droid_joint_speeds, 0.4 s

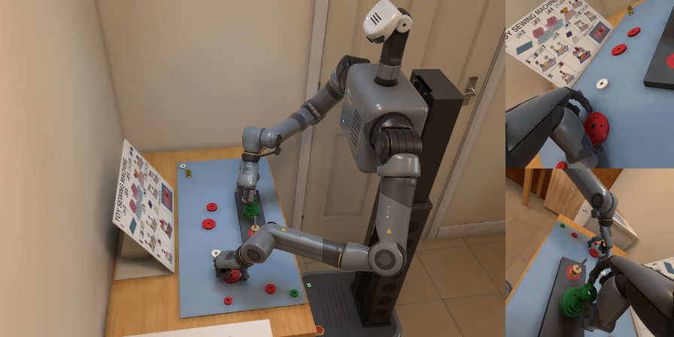R joints 14 33 -42 120 45 -69 -17, 440 -22 114, 0 -1 -100, 31 95 -1, 16, tips 17 24 107, 26 68 109, 6 45 65, -13 42 58. L joints 3 42 -29 102 34 -48 7, 524 239 22, -2 1 -100, -90 44 2, 41, tips 17 -7 117, 27 -85 118, 6 -44 75, -13 -40 67. Torso joints 757. Base. Camera 542 1134 1181, -7 -78 -63, -100 8 2

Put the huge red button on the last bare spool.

[-0.02, -0.02, -0.04, -0.08, -0.03, 0.08, -0.05, 0.98, 0.000, 0.000, 0.000, 0.000, 0.000, 0.000, 0.000, 0.000, 0.000, 0.000, 0.000, 0.000, 0.01, -0.04, -0.03, -0.09, -0.02, 0.06, -0.03, 0.69, 0.001, -0.020, -0.021, 0.001, 0.020, -0.023, 0.000, 0.000, 0.000, 0.000, 0.000, 0.000, 0.000, 0.000, 0.000, 0.000]
